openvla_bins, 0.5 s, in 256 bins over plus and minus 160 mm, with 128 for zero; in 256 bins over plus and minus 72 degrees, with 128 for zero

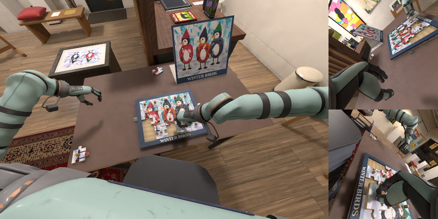R 79 68 482, 4 50 87, -93 -29 21, 3, tips 13 31 104, 20 43 105, 5 49 105. L -329 -39 520, 4 50 87, -77 57 -29, 27, tips 13 -20 104, 20 -59 105, 5 -59 106. Camera 529, -4 -50 -87

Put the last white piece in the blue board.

33 145 123 127 126 124 0 127 129 128 128 128 128 128 128 128 128 128 128 128 128 128 86 128 128 128 128 128 128 128 128 128
